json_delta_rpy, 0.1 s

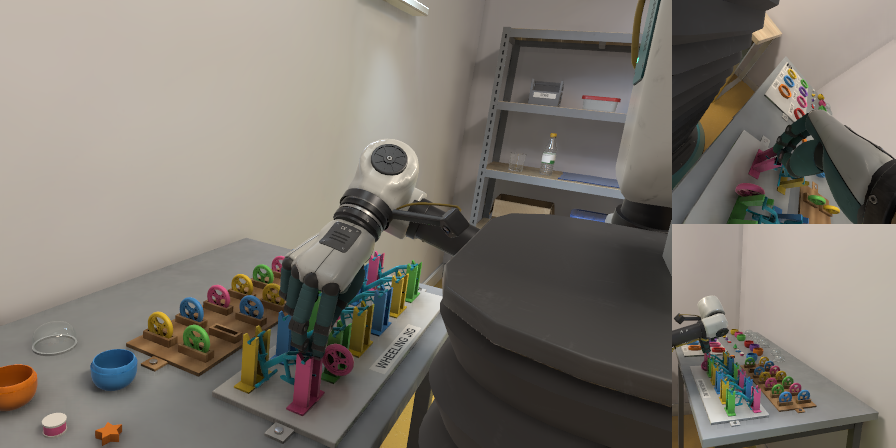R 319 -68 82, 14 16 -98, -1 99 16, 0, tips 15 47 121, 24 50 124, 5 52 124, -10 43 56, -22 42 51. Base. Camera 93 383 359, 41 -87 -26, -89 -45 10

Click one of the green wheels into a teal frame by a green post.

{"arm": {"position": {"x": -0.2, "y": -0.4, "z": -0.9}}}
